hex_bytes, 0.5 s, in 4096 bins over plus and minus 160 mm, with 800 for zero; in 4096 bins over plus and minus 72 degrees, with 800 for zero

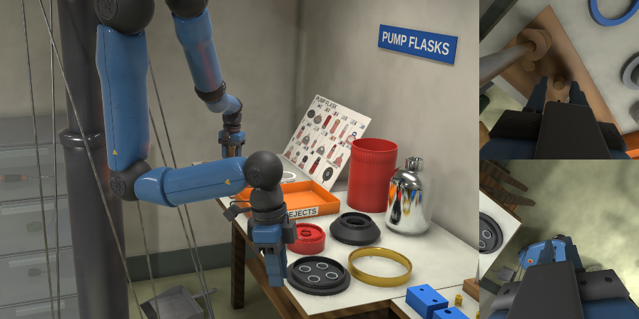R 87 570 933, 16 98 -6, -33 0 -94, 24. L -21 705 2003, 0 100 0, 90 0 -44, 43. Base. Camera 735, 1 33 94, 100 -2 0

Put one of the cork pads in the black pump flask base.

800800800800800800BFB80680785F800800800D6E800800800
